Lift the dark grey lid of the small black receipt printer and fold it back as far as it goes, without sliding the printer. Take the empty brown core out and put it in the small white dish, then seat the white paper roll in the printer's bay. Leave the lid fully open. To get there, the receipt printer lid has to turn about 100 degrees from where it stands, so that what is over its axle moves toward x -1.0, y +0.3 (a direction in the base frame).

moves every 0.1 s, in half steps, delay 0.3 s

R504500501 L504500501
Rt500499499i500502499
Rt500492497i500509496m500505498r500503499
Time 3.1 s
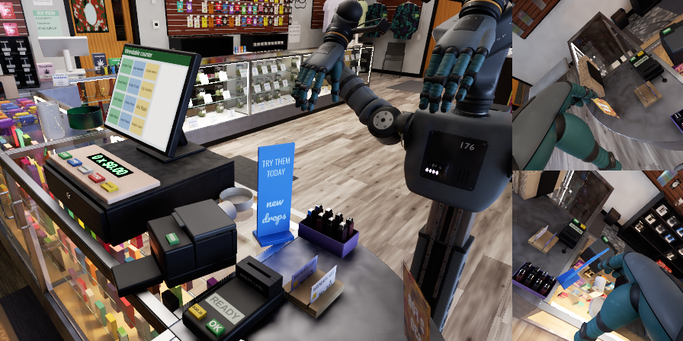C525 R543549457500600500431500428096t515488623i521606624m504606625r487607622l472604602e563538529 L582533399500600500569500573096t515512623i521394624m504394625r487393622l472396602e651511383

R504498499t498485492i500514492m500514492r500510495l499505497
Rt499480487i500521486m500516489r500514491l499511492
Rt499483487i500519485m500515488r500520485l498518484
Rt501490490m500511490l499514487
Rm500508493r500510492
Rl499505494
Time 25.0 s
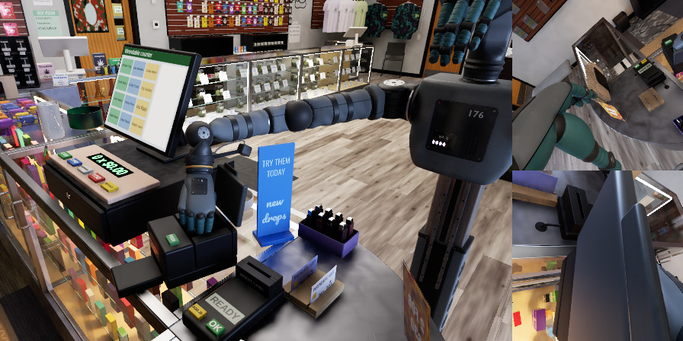C525 R475615412495599511509512401011t515528624i516564625m506544574r490540566l479539559e529559462 L582514399500600500569500573096t515512623i521394624m504394625r487393622l472396602e651493383

R509508504508500500500
R509506504i499501500
hold
Rt500502500i500498500
Rt500504500i501496500
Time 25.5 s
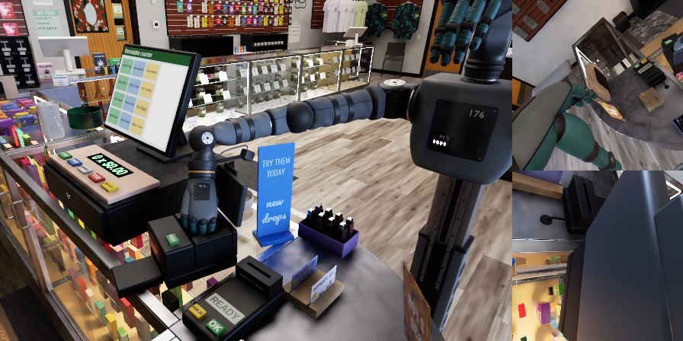C525 R476618414493598517508518402010t515529624i515564625m506544574r490540566l479539560e530560462 L582515399500600500569500573096t515512623i521394624m504394625r487393622l472396602e651493382

hold
R506502500t500499500i501496500
Rt500503499i500498499
Rt501507498i501495498m500500497r500500497l500501498
Rt501508498i500496498
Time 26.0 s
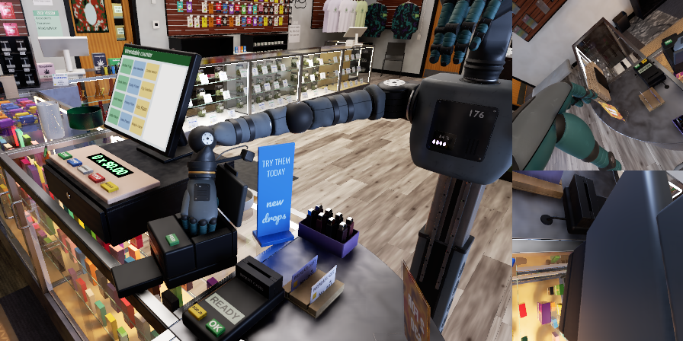C525 R476618414493598518508518402007t515531624i516561625m506544574r490540566l479539560e530560462 L582514399500600500569500573096t515512623i521394624m504394625r487393622l472396602e651493383

Rt501508498m500500497r500500497l501500497
Ri500496499m500500497r500500497l500500498
Rm500500497r500500497l500500498
Rm500500497r500500497l500500498
R509498502
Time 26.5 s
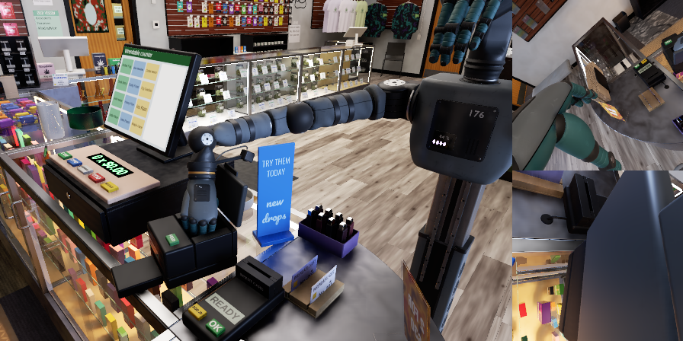C525 R476618414493598518509519402005t515531624i516559624m506544571r490540563l479539557e530560461 L582514399500600500569500573096t515512623i521394624m504394625r487393622l472396602e651493383

R508490500500500500500m500500497r500501498l500501498
R505480497498500501500
R505468495494500500500t500503500i500498500
R505454497491500498500t500502500i500499500r499501500
R503426497492502500500m500500501l500500501
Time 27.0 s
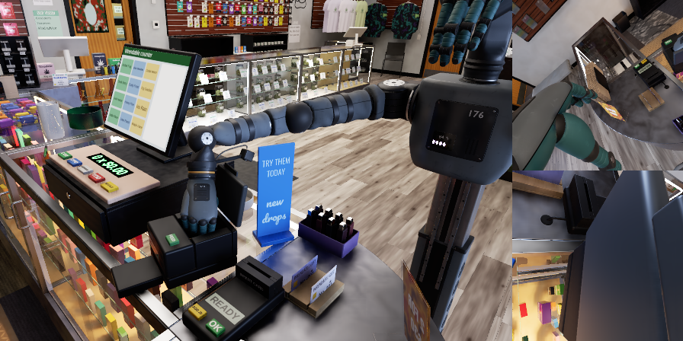C525 R476617414494598518509518402004t515533624i516559625m507545567r490540559l479540554e530560462 L582515399500600500569500573096t515512623i521394624m504394625r487393622l472396602e651493383

R499402496494506502500t500503499i500496499r500500501
R499392496496514501500m500499502e502444491
R503398495496518499500r500500501e502444493
R504436499498512499500
hold
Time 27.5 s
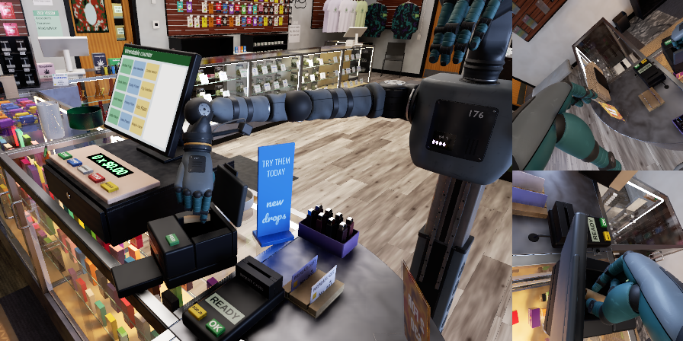C525 R474598412494599511505512401004t515533624i516560625m507544567r490541559l478541554e529553463 L582514399500600500569500573096t515512623i521394624m504394625r487393622l472396602e651493383

hold
hold
hold
hold
R507452504498514501500
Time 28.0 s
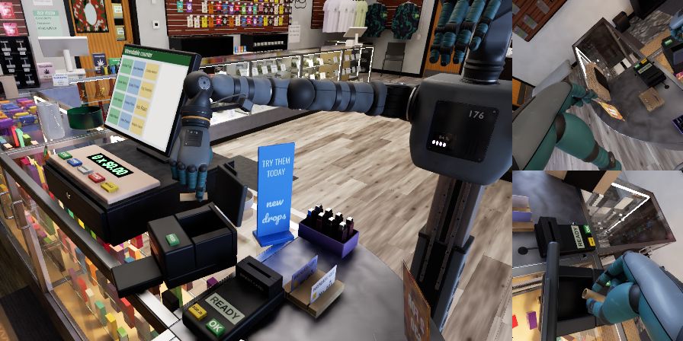C525 R474587411496599511498510401003t515533624i516560625m507543568r490541560l478541554e529545462 L582514399500600500569500573096t515512623i521394624m504394625r487393622l472396602e651493383

R507412511496526501500
R512418530496526499500
R518448545496524499500
R520462551496524499500
R526474566496524499500
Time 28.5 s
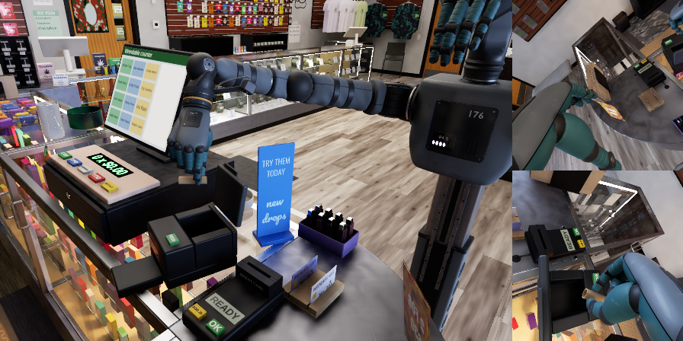C525 R474576412497600509487509401003t515533624i516560625m507543568r490541560l478541554e529541466 L582514399500600500569500573096t515512623i521394624m504394625r487393622l472396602e651493383

R535488584498524499500t500504499
R540496597498526499500i501495498
R541498601496526499500t500505499i501494498m500501499r500500499
R541498601496526499500t501506499i501494498r500501499l501500499
R539500601498526499500m500501498r500501498
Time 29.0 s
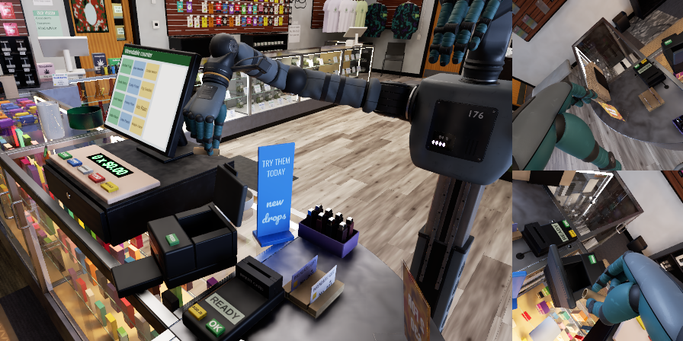C525 R480569431500600506464506407003t515533624i516560625m507543568r490541560l478541554e529542492 L582514399500600500569500573096t515512623i521394624m504394625r487393622l472396602e651493383

R539502601498524501500m500500498l500501498
R539506599496524501500t500506498
R537524592496524499500
R532550581498520499500e565530559 Le498500501
R523576554500514500500t500504499i501496499
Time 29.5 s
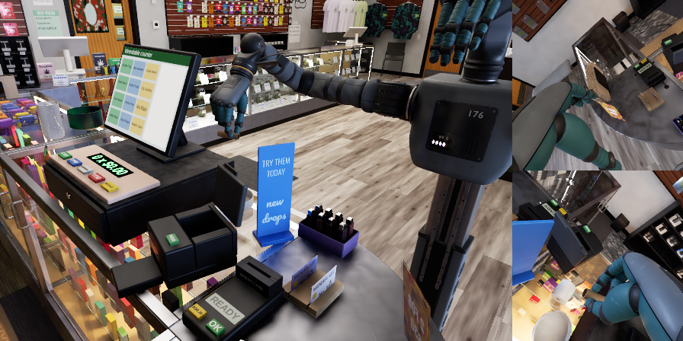C525 R489569460500600502442502419003t516534624i516559625m507544565r490542558l478541553e541549520 L582514399500600500569500573096t515512623i521394624m504394625r487393622l472396602e651493382

R511596524t499503499i500497499m500500501l501499501
R504606509500502500500m500500502r500500501l501499502
R504606501r500499502
R504606501t500503499e507508502
R504604501t501504499i501496499m500500501
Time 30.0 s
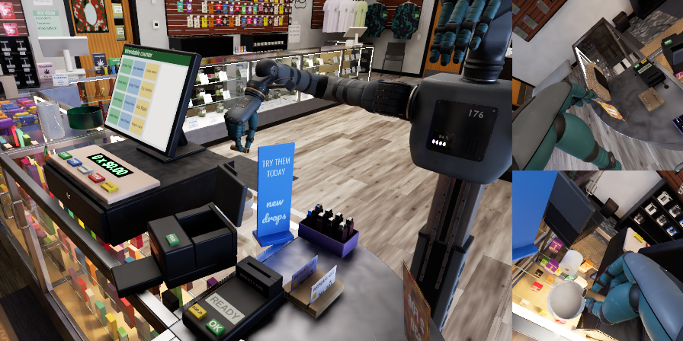C525 R495588475500600500431500427003t516533624i516559625m507544565r490542558l478541553e558555535 L582514399500600500569500573096t515512623i521394624m504394625r487393622l472396602e651493382

R502570501t501505499i501495499
R504528501t501506499r500501499
Rt500505499m500500499l500500499
Rt500503499i500497499
Ri500496499l501500500
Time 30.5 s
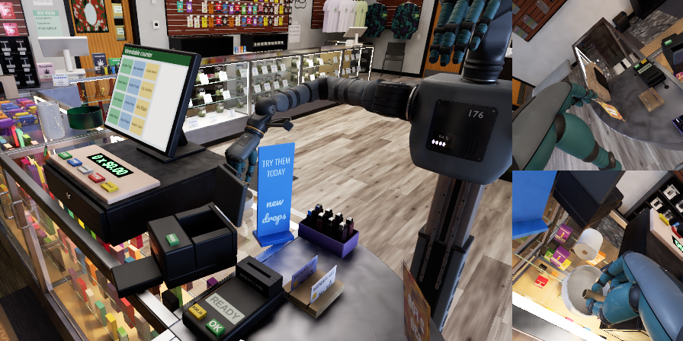C525 R495613475500600500431500428003t516534624i516559625m507544567r490541560l479540554e560556536 L582514399500600500569500573096t515512623i521394624m504394625r487393622l472396602e651493382

Rm500500501r500499501l500500501
R498502494
R490518478
R485534467
R487536473
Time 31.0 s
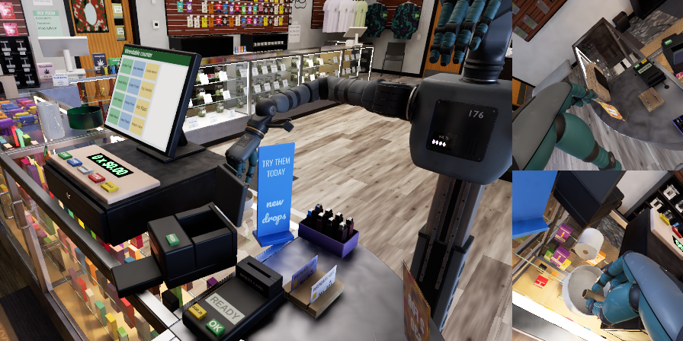C525 R495613475500600500431500428003t516533624i516559625m507544567r490542560l479540554e560556536 L582514399500600500569500573096t515512623i521394624m504394625r487393622l472396602e651493382

R494532485
R500524494
R504516499
R504510501
R504506501t500502499i500498499
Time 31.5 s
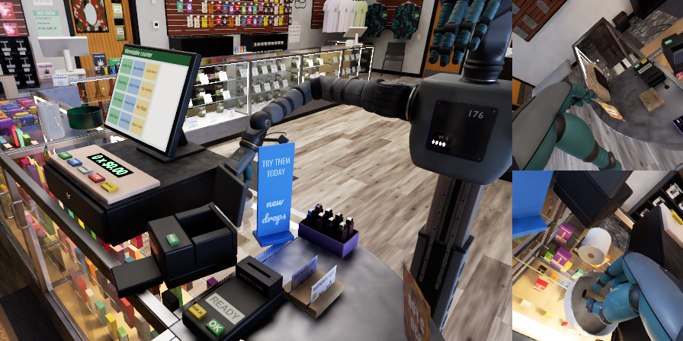C525 R491622469500600500431500427003t516533624i516559625m507544567r490541560l478540554e553555532 L582515399500600500569500573096t515512623i521394624m504394625r487393622l472396602e651493382

Rt500501500i500499500
Rt500499500i500501500
Rt500499500i500502500
Rt500498500i500502500
Rt500497500i499503500
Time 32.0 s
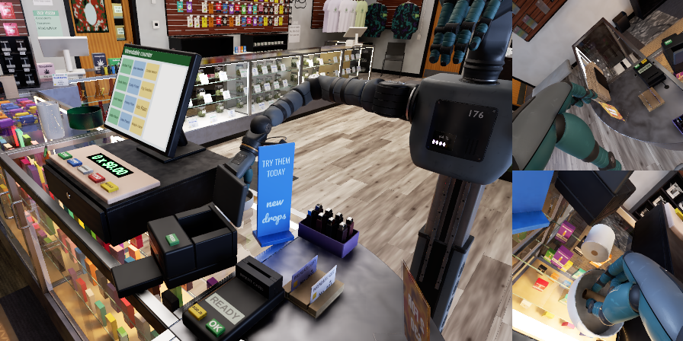C525 R491624469500600500431500428004t516533624i516560625m507544567r490541560l478540554e553554531 L582514399500600500569500573096t515512623i521394624m504394625r487393622l472396602e651493383

Rt500495500i499505500m500500502r500500502l500500501
Rr500499503l500500502
Ri500504500r500499504l500500502
Ri500502500m499500502r500499503
Rm499500502l500500502
Rr500500502
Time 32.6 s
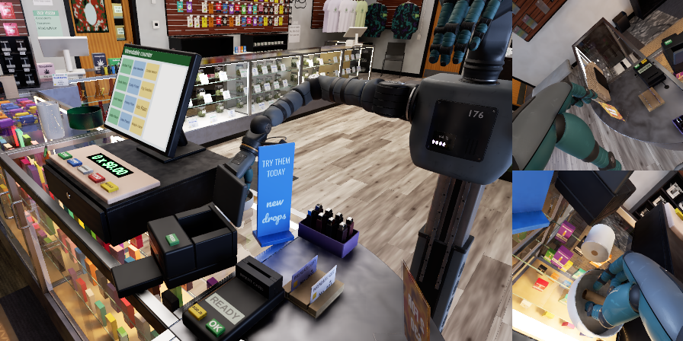C525 R491624469500600500431500428012t515528624i515565625m507544569r490541562l478540555e553554531 L582514399500600500569500573096t515512623i521394624m504394625r487393622l472396602e651493383

Rm500500502l501499503
Rm500500502
Rm500500502l501499501
R502494499m500500502
R502484499
R504472499t500495500i500505500
R504462499t500492500i500508500
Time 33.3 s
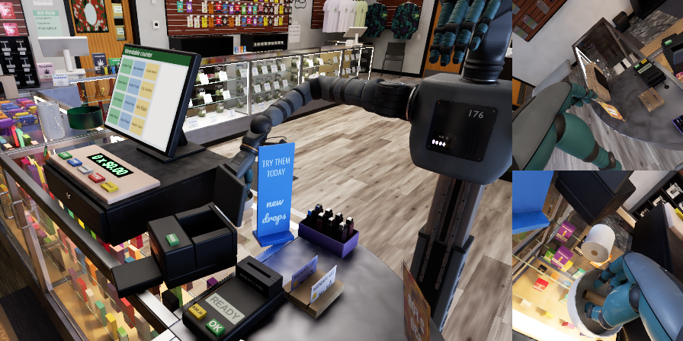C525 R491624469500600500431500428014t515527624i515567625m506544573r490540566l479539560e553554531 L582514399500600500569500573096t515512623i521394624m504394625r487393622l472396602e651493383

R504454499t500496500i500504500
R504444499t500493500i500506500
R501438496500498500500t500490500i500510500
R492444479t500484500i500515500
R486458462500498500500t500487500i500513500
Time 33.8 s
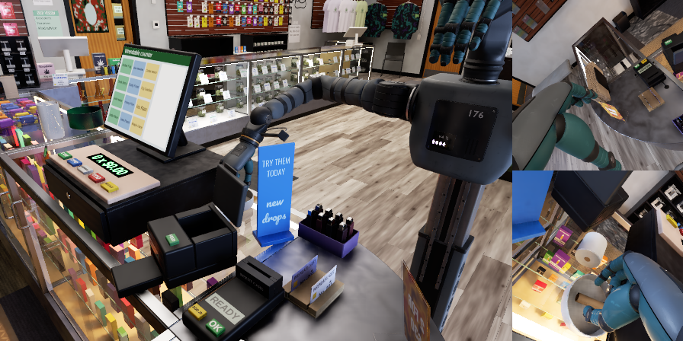C525 R491616469500600500431500428023t515521624i515573625m506544574r490540566l479539559e554554532 L582514399500600500569500573096t515512623i521394624m504394625r487393622l472396602e651493383

R478476450
R475488443499498502500
R476496440
R477502444498498501500
R480512449
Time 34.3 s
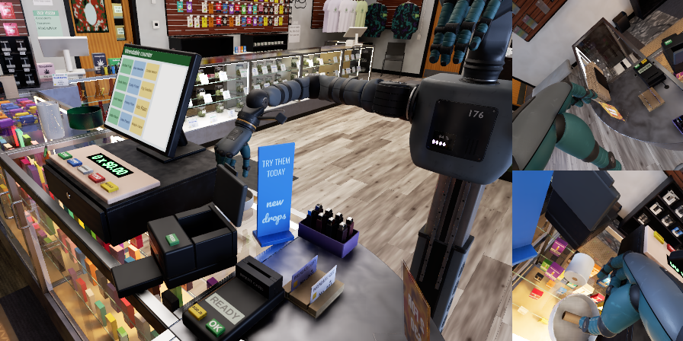C525 R488604461500600500432500427046t515505624i515589625m506544574r490540566l479539559e549553528 L582514399500600500569500573096t515512623i521394624m504394625r487393622l472396602e651493382

R485518460
R494512479
hold
hold
R503498503501498502500
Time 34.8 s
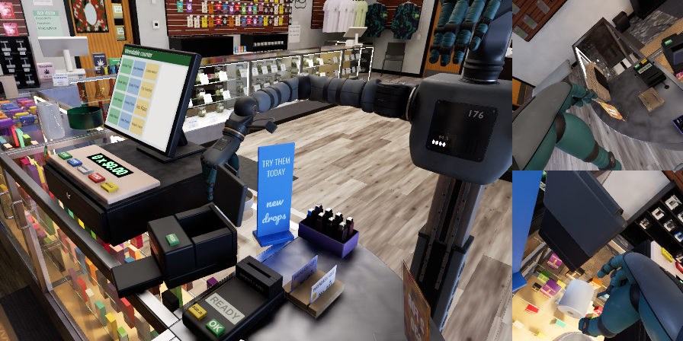C525 R481606447500600499433499425048t515504624i515590625m506544574r490540566l479539559e539552517 L582515399500600500569500573096t515512623i521394624m504394625r487393622l472396602e651493383

R502498501
hold
R504502499
R504518501
R505532503
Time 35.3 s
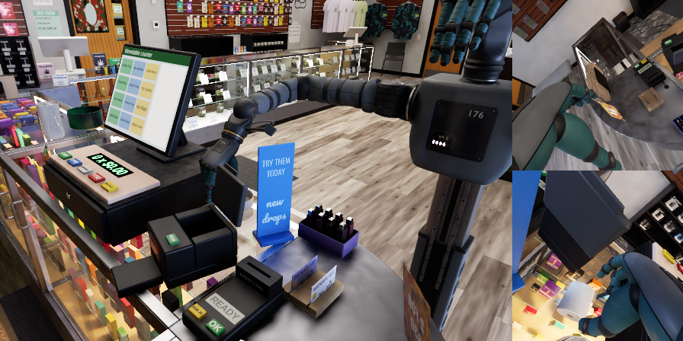C525 R481606446499600499434499425048t515504624i515590625m506544574r490540566l479539559e539552517 L582514399500600500569500573096t515512623i521394624m504394625r487393622l472396602e651493383

R502534501
R502528501
R504520501
R504510499
R504504499
